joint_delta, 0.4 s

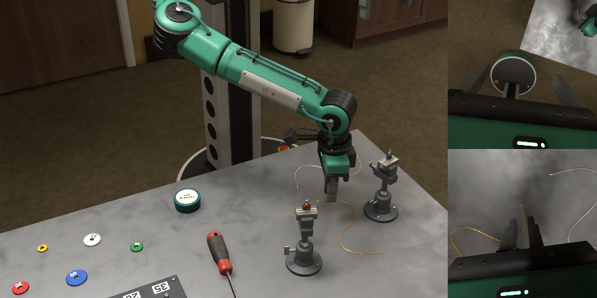R joints 67 29 -88 63 75 -72 -25, 706 -244 826, 1 -1 -100, -87 49 -1, 18. L joints 99 16 -91 91 -82 92 -105, 578 -11 1153, 0 0 -100, 0 -100 0, 110. Torso joints 733. Camera 1438 -908 1668, -71 39 -59, 51 86 -5

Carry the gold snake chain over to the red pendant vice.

R495504494502503518504500 L500500500500499500500500
